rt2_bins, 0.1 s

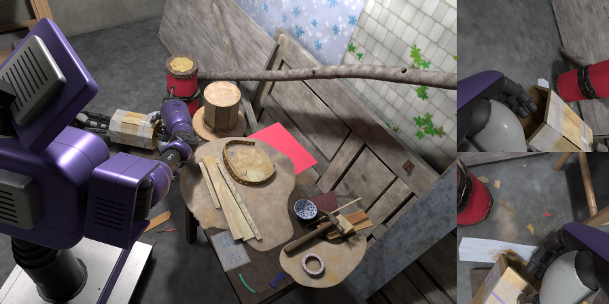R 1006 -27 231, 14 77 -62, 15 -63 -76, 46, tips 26 46 218, 37 118 219, 7 118 219, -22 119 213, -48 123 191. L 923 261 220, 17 -97 -17, -78 -24 58, 107, tips 26 -16 218, 37 -149 220, 7 -149 220, -22 -148 213, -48 -154 191. Camera -388 -710 1925, 61 10 -78, 26 -96 8

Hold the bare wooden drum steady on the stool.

0 130 123 132 128 128 128 185 128 128 128 128 128 128 128 128 128 128 128 128 128 128 128 125 134 131 128 128 128 32 128 132 129 128 123 128 128 121 128 128 120 127 127 121 125
